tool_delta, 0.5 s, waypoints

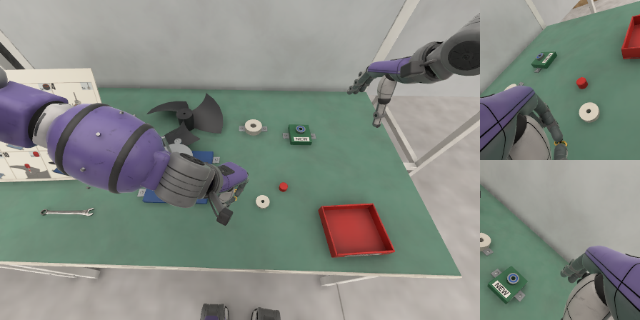R 301 327 391, 0 100 0, -15 0 99, 96, tips 15 -12 123, 21 106 124, 4 106 125, -13 107 122. L -14 479 218, 0 100 -8, -60 -6 -80, 0, tips 18 -34 107, 19 -55 108, 7 -44 66, -10 -42 59. Base. Head 4 55. Camera 536, 0 82 57, 100 0 0

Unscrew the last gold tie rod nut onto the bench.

R500500500500499501500t500500500i500500500m500500500r500500500 L497496556500501499501t500497498i500503499m500500501r500501501 B500500500
